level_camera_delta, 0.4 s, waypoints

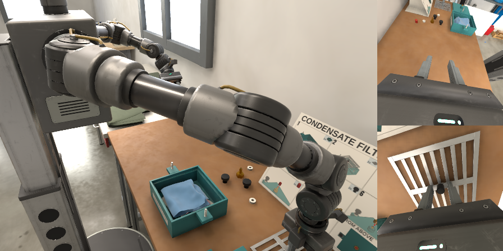R 290 614 392, 0 100 0, 45 0 -89, 35. L -64 439 1126, 33 53 -78, -92 -1 -40, 40. Base. Camera 1454, 0 48 88, 100 0 0

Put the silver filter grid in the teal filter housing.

R500500500501499500488 B500500500
